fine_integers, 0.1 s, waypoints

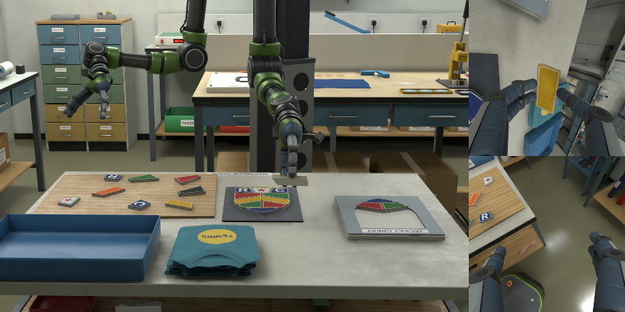R 542 -151 998, 54 36 -76, 52 -85 -2, 126, tips 0 -75 146, 12 74 147, -12 74 147. L 303 696 979, 37 60 -71, 30 64 70, 30, tips 0 24 145, 12 -23 147, -12 -23 147. Base. Camera 1111 1886 1435, -46 -84 -27, -87 48 0
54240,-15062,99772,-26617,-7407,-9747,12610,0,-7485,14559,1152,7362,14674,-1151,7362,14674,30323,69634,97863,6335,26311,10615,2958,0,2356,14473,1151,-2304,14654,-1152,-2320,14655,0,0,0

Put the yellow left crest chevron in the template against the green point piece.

54263,-15095,99757,-26713,-7277,-9762,12610,0,-7483,14560,1152,7361,14675,-1151,7360,14675,22763,74771,96707,6367,27720,8970,1486,0,1749,14324,1151,-1805,14544,-1152,-1821,14546,-1,36,-10
